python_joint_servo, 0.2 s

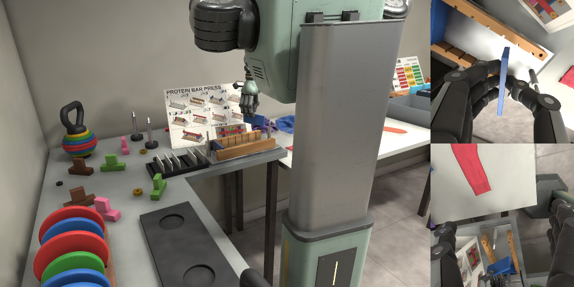R joints 126 55 -130 121 -71 12 -30, 454 -307 261, 1 0 -100, -100 -2 -1, 126, tips 0 -75 145, 23 74 147, 0 74 147, -23 74 147. L joints 103 -3 -121 82 -65 22 -61, 500 -25 167, -10 8 -99, 55 -82 -12, 2, tips 0 11 144, 23 -9 146, 0 -8 146, -23 -9 146. Torso joints 904. Base. Camera -644 432 548, 89 -22 -39, -26 -96 -4
right.servo_j([2.199, 0.957, -2.272, 2.110, -1.245, 0.204, -0.529])
right.gripper.move(0.126)
right.move_thumb(0.000, -0.075, 0.145)
right.move_index(0.023, 0.074, 0.147)
right.move_middle(0.000, 0.074, 0.147)
right.move_ring(-0.023, 0.074, 0.147)
left.servo_j([1.791, -0.057, -2.111, 1.429, -1.137, 0.383, -1.072])
left.gripper.move(0.002)
left.move_thumb(0.000, 0.011, 0.144)
left.move_index(0.023, -0.009, 0.146)
left.move_middle(0.000, -0.008, 0.146)
left.move_ring(-0.023, -0.009, 0.146)
torso.move(0.904)
base.move(0.000, 0.000, 0.000)

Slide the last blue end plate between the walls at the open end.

left.servo_j([1.787, -0.140, -2.146, 1.363, -1.116, 0.408, -1.207])
left.gripper.move(0.000)
left.move_thumb(0.000, -0.016, 0.128)
left.move_index(0.023, 0.007, 0.138)
left.move_middle(0.000, 0.010, 0.136)
left.move_ring(-0.023, 0.007, 0.138)
